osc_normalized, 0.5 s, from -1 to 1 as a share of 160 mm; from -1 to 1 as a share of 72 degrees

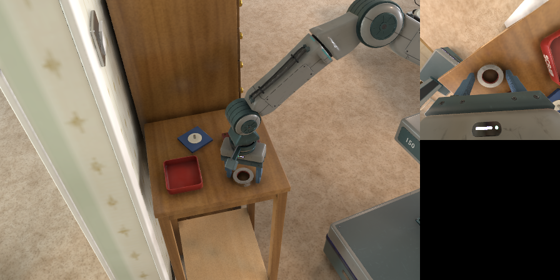R 657 -155 15, 0 0 -100, 79 -62 0, 72. Camera 938 482 889, -20 -66 -72, -93 36 -7

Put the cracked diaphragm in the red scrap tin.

[0.005, -0.009, 0.120, -0.008, -0.019, -0.043, -0.18]
